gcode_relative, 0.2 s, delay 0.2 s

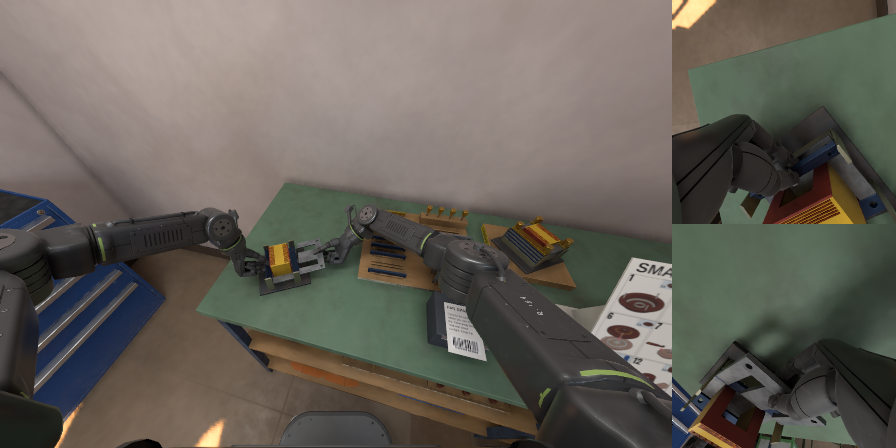R 546 59 904, -29 95 -7, -4 -8 -100, 0, tips 14 32 105, 22 44 105, 6 46 105, -9 36 47, -18 35 42. L 510 210 900, 18 -74 -64, 31 -58 75, 0, tips 12 -32 105, 21 -44 106, 5 -46 105, -8 -36 47, -18 -35 43. Base. Head 0 46. Camera 136 1 1462, 69 0 -72, 0 -100 0

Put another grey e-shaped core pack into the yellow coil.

T1 G91 G1 X-1.3 Y2.7 Z-0.4 A-0.1 B0.0 C0.3 S0.0
T2 G91 G1 X0.0 Y0.0 Z0.0 A0.0 B0.0 C0.0 S0.0
